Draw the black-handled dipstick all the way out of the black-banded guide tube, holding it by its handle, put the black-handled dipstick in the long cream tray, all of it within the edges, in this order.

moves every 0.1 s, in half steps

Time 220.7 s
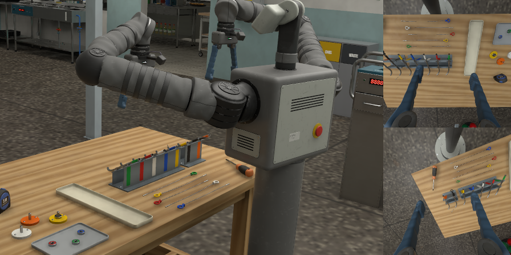C516 R534591733500600500426500433124e608543767 L462609679500600500426500432124e437564601

hold
R502500502 L502502504
R507500505500502500500 L509504511500500500492
R517500512500504500500 L521510524498498500500
R528500519500506500500 L536514538496498500484
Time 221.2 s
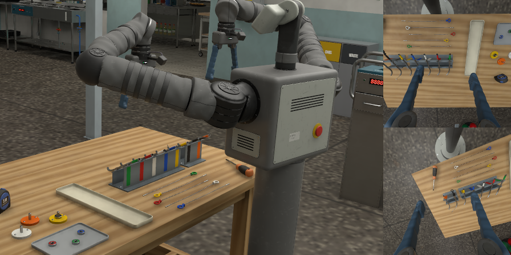C516 R535591733500600500425500434124e609544767 L463609680500600500426500432116e437564603

R543500530500508500500 L552522557494496501500
R556500538500512500500 L566528575494496499490
R565500543500514500500 L578534588492494499500
R571500547500516500500 L587536595492494499491
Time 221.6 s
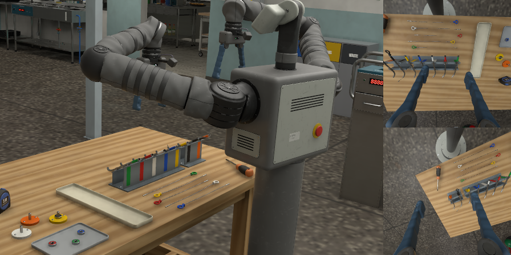C516 R543591738500600500422500438124e619545769 L472613690501600496428498431098e438564618

R574500548500516500500 L589538599492494499500
R576500550500516500500 L591538599492494499491e539518641
R574500550500516498500 L591538599492494499500e549522638
R574500550500516498500 L591538601492494501491e557524635
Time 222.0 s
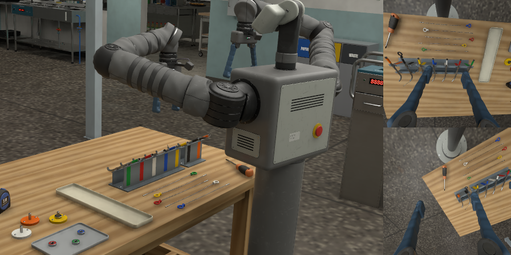C516 R554591746499600500417499445124e632549768 L486619706501600490430494428080e444566640

R574500550500516498500 L591540601492494501500
R576500550500516500500 L591540601492494501490
R574500550500516500500 L591542599494494499500
R574500548502516500500 L589546597494494499491
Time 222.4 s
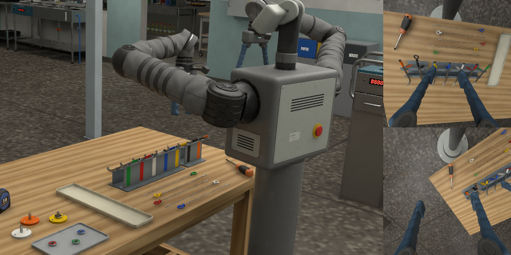C516 R566591754499600499412499452124e645552767 L500625721501599485433490427060e456569661

R567500543502514498500 L586552593494494499500
R558502538502512498500 L584558588494494501494e588538593
R543502530500510498500 L575560577496496500500
R530500521 L563558564
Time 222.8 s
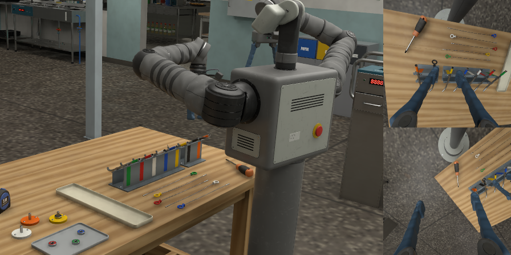C516 R576591761500600500409500459124e654556764 L514634735502598481435486425045e470573676

R520500514500504500500 L547550547500498500500
L531540531
L518526518
hold
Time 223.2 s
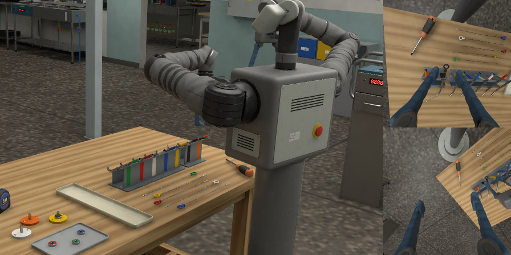C516 R578591762500600500408500460124e656557763 L520641741502598480436486425045e477578682

hold
hold
hold
L500502498500500500493
L500518496
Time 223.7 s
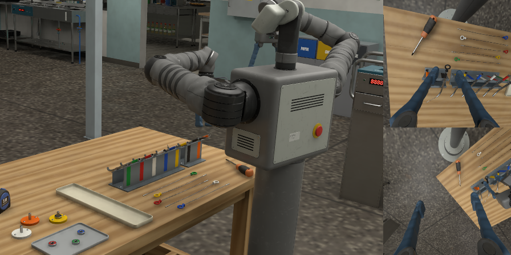C516 R578591762500600500408500460124e656557763 L521641742502598480436486424045e477578682

L499536492498502500485
L499556490498504500500
L501566488498504500485
L501564488
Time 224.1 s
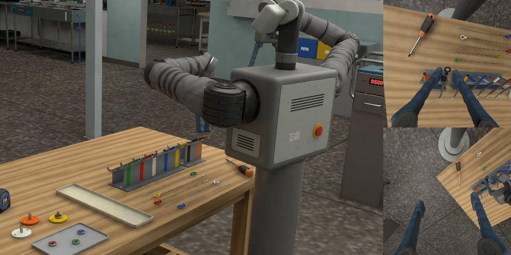C516 R578591762500600500408500460124e656557763 L521648741502598480435486426027e477582682

L501552490500504500500
L499534494500502500500
L500518496
hold
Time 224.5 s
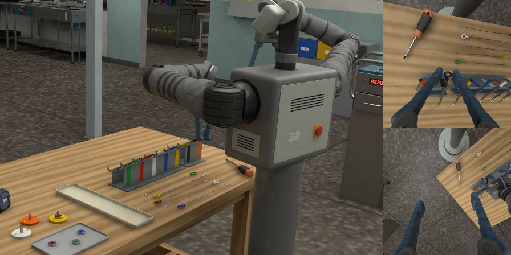C516 R578591762500600500408500460124e656557763 L521655739501598479434485426027e476586682

L500502500500500500495
L500500500
hold
hold
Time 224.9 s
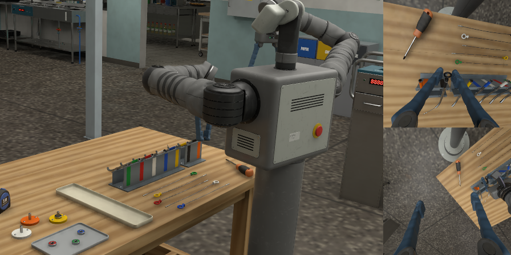C516 R578591762500600500408500460124e656557763 L521655739501598479434485426022e476587682

hold
hold
L500500500500500500496
hold
L500500500500500500494
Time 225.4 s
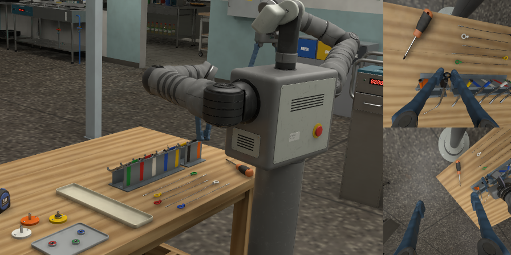C516 R578591762500600500408500460124e656557763 L521655739501598479434485426018e476587682

hold
hold
hold
L500500500500500500495
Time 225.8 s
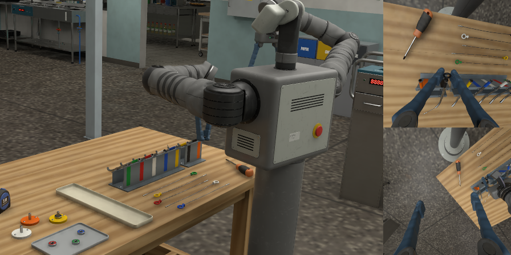C516 R578591762500600500408500460124e656557763 L521655739501598479434485426015e476587682

hold
hold
L509494493e500504500
L519486486e498502500
L533476474
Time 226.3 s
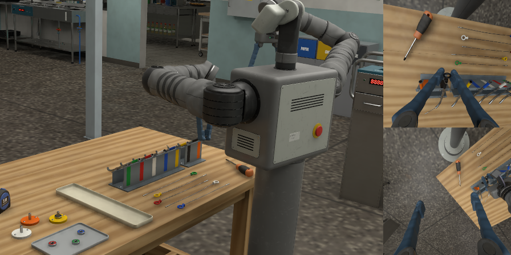C516 R578591762500600500408500460124e656557763 L522654738501598479434485426015e476587682

L545466465
L561456453
L574446444
L586438437e511480507
